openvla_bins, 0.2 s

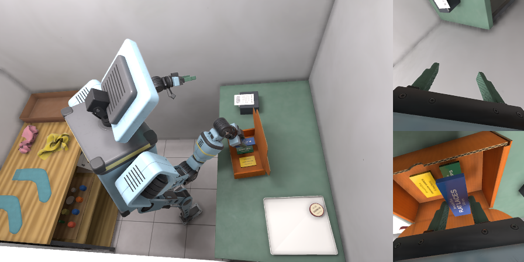R 249 57 1237, 61 36 71, -8 -86 51, 42. L -33 -312 1352, 90 -27 34, -41 -26 88, 79. Base. Camera 1229, -19 -48 -85

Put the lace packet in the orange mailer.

131 138 146 128 127 126 95 128 128 128 128 128 128 183 128 128 128
